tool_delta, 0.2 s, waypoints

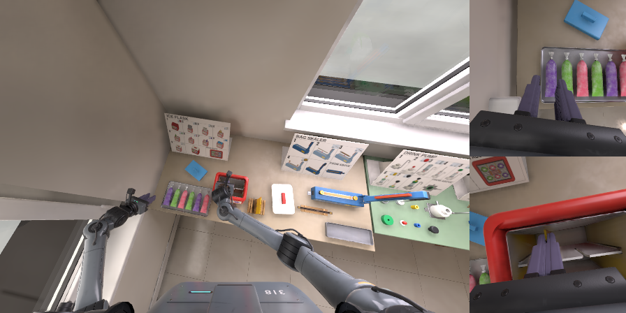R -45 906 188, 8 89 45, 99 0 -17, 2. L -469 894 106, 18 85 50, 94 0 -34, 26. Base. Head 0 69. Camera 1074, 0 93 36, 100 0 0

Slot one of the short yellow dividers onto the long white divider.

R500500499500500501524 L500500500500500499500 B500500500 E502500
